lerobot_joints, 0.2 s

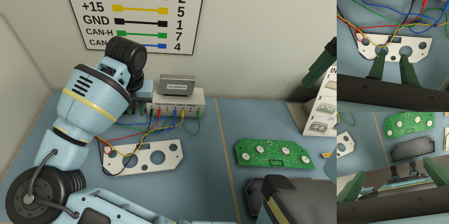R joints 165 2 -76 71 -50 115 -97, 364 28 439, 0 0 -100, 0 -100 0, 110. L joints 141 76 -87 102 100 -110 29, 442 456 209, 1 0 -100, 0 -100 0, 28. Torso joints 352. Base. Camera 97 369 662, 61 -3 -79, 2 -100 5
{"right_j1.pos": 164.6, "right_j2.pos": 2.5, "right_j3.pos": -75.7, "right_j4.pos": 70.8, "right_j5.pos": -50.0, "right_j6.pos": 115.0, "right_j7.pos": -96.7, "right_grip.pos": 100, "left_j1.pos": 141.3, "left_j2.pos": 75.9, "left_j3.pos": -87.2, "left_j4.pos": 102.4, "left_j5.pos": 100.2, "left_j6.pos": -110.4, "left_j7.pos": 28.7, "left_grip.pos": 25, "t1.pos": 352.3, "forward.pos": 0.0, "left.pos": 0.0, "turn_left.pos": 0.0}

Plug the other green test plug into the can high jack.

{"done": true}
